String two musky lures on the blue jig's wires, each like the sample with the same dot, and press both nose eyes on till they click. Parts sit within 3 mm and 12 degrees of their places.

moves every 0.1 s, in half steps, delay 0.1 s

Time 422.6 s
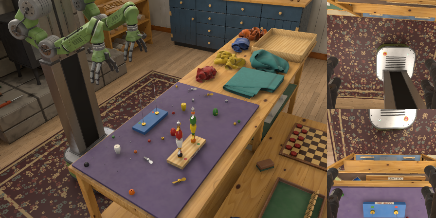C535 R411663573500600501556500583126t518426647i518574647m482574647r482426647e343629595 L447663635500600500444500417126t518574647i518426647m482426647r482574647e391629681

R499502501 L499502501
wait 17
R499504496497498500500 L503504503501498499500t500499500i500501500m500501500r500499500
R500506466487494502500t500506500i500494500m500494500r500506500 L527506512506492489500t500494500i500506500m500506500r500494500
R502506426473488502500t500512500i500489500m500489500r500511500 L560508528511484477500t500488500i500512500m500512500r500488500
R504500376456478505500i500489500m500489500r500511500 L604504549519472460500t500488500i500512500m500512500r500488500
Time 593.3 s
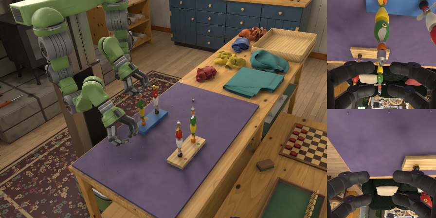C535 R453680461551578463559500581030t518477631i518523631m482523631r482477631e380678533 L464663523553578467553500585016t519516631i518484630m482484630r482516631e430664605

L499516501t500496500i500505500m500505500r500495500
Lt500502500i500499500m500505500r500495500
Li500499500m500505500r500495500
Lr500495500
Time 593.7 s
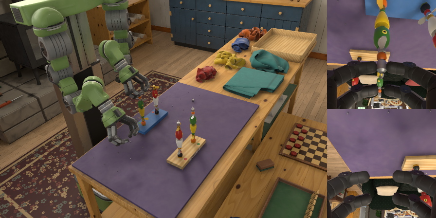C535 R452680461551578463559500581030t518477631i518523631m482523631r482477631e380678533 L464665523553578467553500585012t519514631i518486631m482490630r482509631e430665605

Lm500505500r500495500
Lt500499500i500501500m500501500r500499500
L500498503t500497499i500503499m500501499r500499499
L500496503t500497500i500502500m500502500r500497500
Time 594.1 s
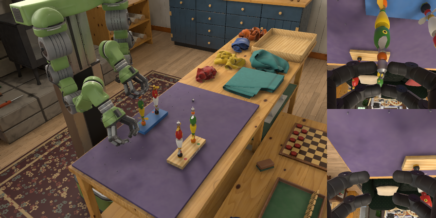C535 R453680461551578463559500581030t518477631i518523631m482523631r482477631e380678533 L464665523553578467553500585012t519514631i518486631m482493631r482507631e430665605

Lt500494500i500501500m500503500
L499498501t500498499i500502499m500502499r500498499
hold
Li500503498
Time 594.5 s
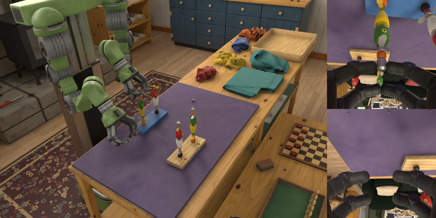C535 R453680461551578463559500581030t518477631i518523631m482523631r482477631e380678533 L464665523553578467553500585010t519513631i518486631m482493631r482506632e430664605

L499500501t500499499i500502499m500501499
L497486503t500499500i500501500m500501500r500499500
L499472504t500500501i500499501m500500501r500500501
L503470506t500501501i500498501m500499501r500501501
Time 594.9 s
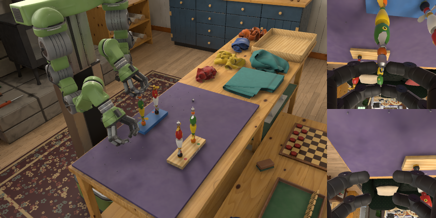C535 R453680461551578463559500581030t518477631i518523631m482523631r482477631e380678533 L464662523553578466553500585009t519512631i518487631m482493631r482507631e430663604

L509474508t500506500i500493500m500491500r500511500
L522484515500496500500t500508499i500491499m500488499r500513499
L541496527500490500500t500505499i500494499
L566506544500482500500i500498500
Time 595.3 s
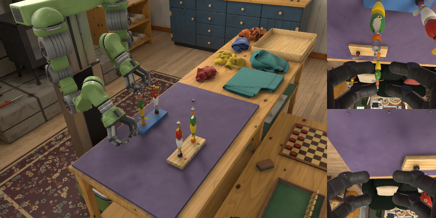C535 R452680461551578463559500581030t518477631i518523631m482523631r482477631e380678533 L468658526554578468550500586024t519519631i518480630m482483630r482517631e431661604

L586510557500478500500i500501500
L599520569500472500500
L601526579501468499500
L596536585500458497500
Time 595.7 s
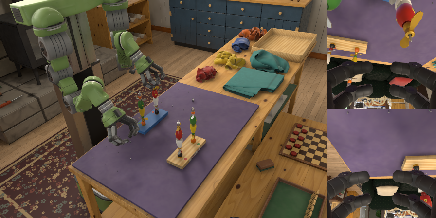C535 R453680461551578463559500581030t518477631i518523631m482523631r482477631e380678533 L488661540559578479533500594023t519519631i518480631m482480630r482520631e434663609

L589548590500446497500
L582558591501440499500
L576568589501442499500
L572578582500452500500
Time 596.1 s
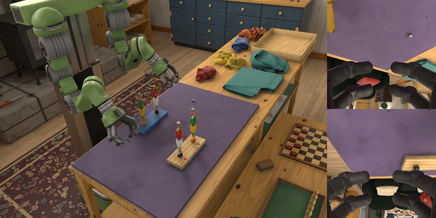C535 R453680461551578463559500581030t518477631i518523631m482523631r482477631e380678533 L506672559563578504495500600023t519519631i518480630m482480630r482520631e435666613

L571588573500462500500
L569594563501470499500
L565598557501474499500
L562598551500478497500
